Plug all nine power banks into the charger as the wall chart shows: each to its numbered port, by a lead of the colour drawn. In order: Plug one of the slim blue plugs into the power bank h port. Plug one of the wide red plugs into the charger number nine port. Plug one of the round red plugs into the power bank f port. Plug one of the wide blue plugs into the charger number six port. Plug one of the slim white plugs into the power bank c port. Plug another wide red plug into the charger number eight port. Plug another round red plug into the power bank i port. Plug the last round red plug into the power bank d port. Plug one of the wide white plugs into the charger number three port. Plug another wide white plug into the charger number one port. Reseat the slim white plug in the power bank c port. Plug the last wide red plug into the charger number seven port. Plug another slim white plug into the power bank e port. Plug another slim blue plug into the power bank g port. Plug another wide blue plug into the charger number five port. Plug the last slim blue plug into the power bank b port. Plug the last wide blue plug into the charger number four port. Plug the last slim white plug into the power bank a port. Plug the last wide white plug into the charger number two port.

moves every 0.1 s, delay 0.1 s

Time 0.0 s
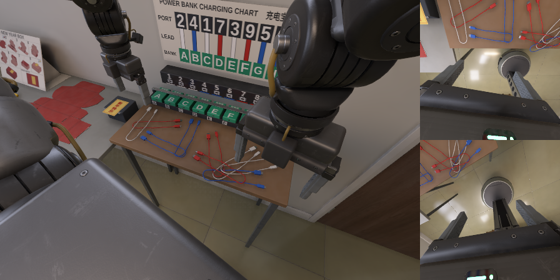C549 R528576296500600500582500442110e585504276 L442594376500600500582500442110e398506337 E536549

hold
R500498500 L500498500
R500492500e500493500 L500492500e500493500
R500485500e500485500 L500484500e500485500
R500477499e500477499 L501477499e500477500
R501472499e500473498 L500472499e500474498
R501472499e500474498 L500472499e500474498
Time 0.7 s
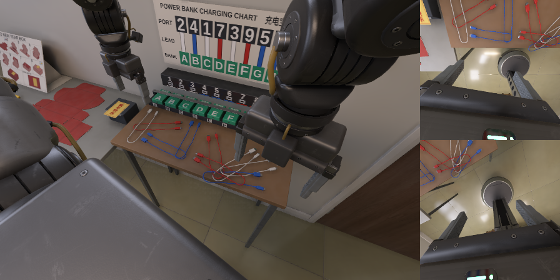C549 R528575296500600500582500442110e585502275 L442593376500600500582500442110e398505336 E536549

R500474500e500476499 L500474500e500476499
R500478500e500478500 L501477500e500478500
R500478500e500478500 L500478500e500478500
R500479500e500478500 L500479500e500478500
R500479499e500478501 L500479500e500478501
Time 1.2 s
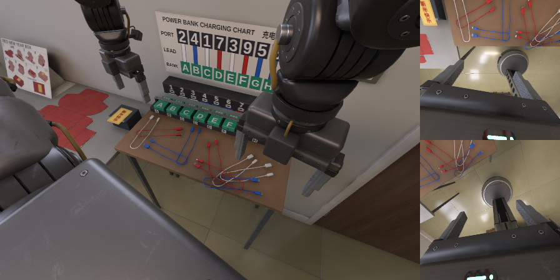C549 R528574296500600500582500442110e585502275 L442592376500600500582500442110e398505336 E536549

R500478499e500478501 L500478500e500477501
R500476499e500477500 L500476500e500476500
R500477500e500477500 L500477500e500477500
R500483500e501481502 L501482499e499481502
R500490500e501488503 L500490499e499487503
